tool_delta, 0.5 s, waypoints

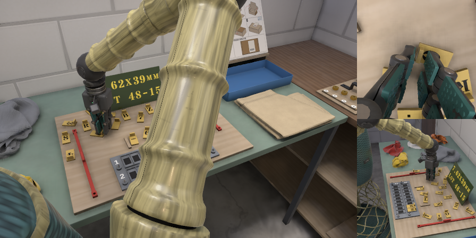R -254 591 718, 0 100 0, -99 0 16, 16. Base. Camera 632, 1 61 79, 100 -2 0

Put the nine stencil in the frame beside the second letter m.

R500501503500500500484 B500500500
